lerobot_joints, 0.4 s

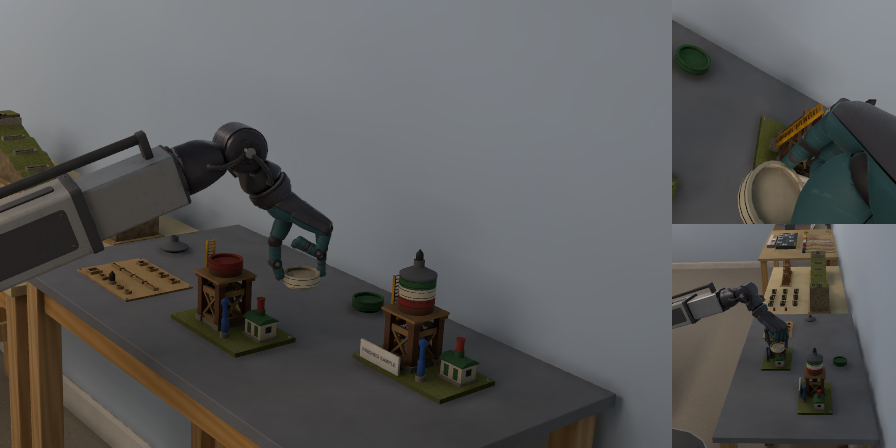R joints 21 110 117 -3 -73 5, 681 -231 152, 0 1 -100, 90 -43 -1, 29, tips 15 12 122, 15 79 123, 7 33 70, -8 29 64, -17 31 57. Torso joints 512. Base. Camera -386 -1318 678, 69 66 -28, 70 -71 5
{"j1.pos": 20.6, "j2.pos": 109.6, "j3.pos": 116.6, "j4.pos": -2.8, "j5.pos": -73.1, "j6.pos": 4.8, "grip.pos": 31, "thumb_x.pos": 15.4, "thumb_y.pos": 12.1, "thumb_z.pos": 122.3, "index_x.pos": 15.1, "index_y.pos": 79.4, "index_z.pos": 123.0, "middle_x.pos": 7.1, "middle_y.pos": 32.8, "middle_z.pos": 70.4, "ring_x.pos": -7.8, "ring_y.pos": 28.6, "ring_z.pos": 64.1, "little_x.pos": -17.1, "little_y.pos": 30.6, "little_z.pos": 56.7, "t1.pos": 512.2, "forward.pos": 0.0, "left.pos": 0.0, "turn_left.pos": 0.0}

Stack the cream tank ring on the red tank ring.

{"j1.pos": 10.7, "j2.pos": 111.6, "j3.pos": 96.0, "j4.pos": -7.3, "j5.pos": -76.0, "j6.pos": 12.1, "grip.pos": 15, "thumb_x.pos": 15.3, "thumb_y.pos": 25.1, "thumb_z.pos": 120.3, "index_x.pos": 16.0, "index_y.pos": 62.6, "index_z.pos": 122.0, "middle_x.pos": 7.1, "middle_y.pos": 32.8, "middle_z.pos": 74.0, "ring_x.pos": -8.3, "ring_y.pos": 29.7, "ring_z.pos": 65.6, "little_x.pos": -16.1, "little_y.pos": 30.6, "little_z.pos": 60.2, "t1.pos": 512.2, "forward.pos": 0.0, "left.pos": 0.1, "turn_left.pos": 0.0}
